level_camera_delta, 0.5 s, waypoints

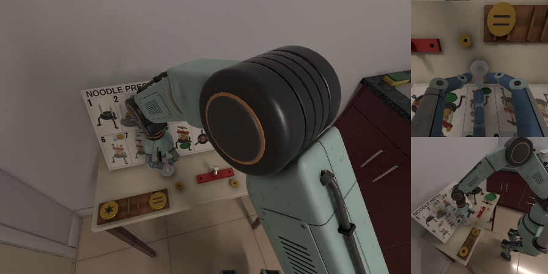R -143 572 350, 0 100 0, -96 0 28, 31, tips 0 -24 147, 20 11 146, -21 12 146. Base. Camera 653, 0 78 62, 100 0 0

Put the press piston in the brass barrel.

R500500500500500500483t500509500i492496501m507496501
